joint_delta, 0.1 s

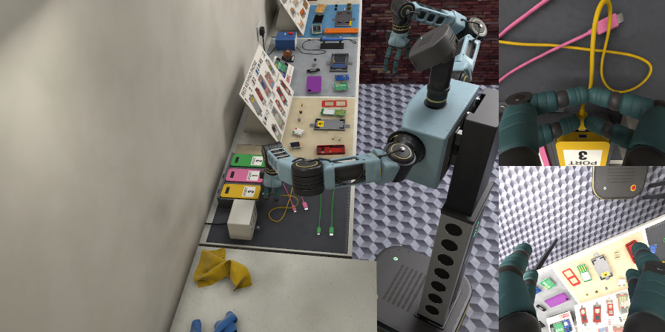R joints -16 100 55 123 -58 115 137, 310 -321 330, 0 0 -100, 0 100 0, 112, tips 19 -66 131, 19 66 131, -19 66 131, -19 -66 131. L joints 104 55 -124 97 -87 66 155, 495 298 37, 5 2 -100, -42 91 0, 0, tips 19 12 106, 19 1 106, -19 -9 108, -19 10 108. Torso joints 679. Base. Camera -290 1287 1321, 50 -56 -66, -80 -59 -11

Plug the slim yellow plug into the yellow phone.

Rt500500500i500500500m500500500r500500500 L504504494511475492511500t500486488i500519478m500522476r500477476 B500500500
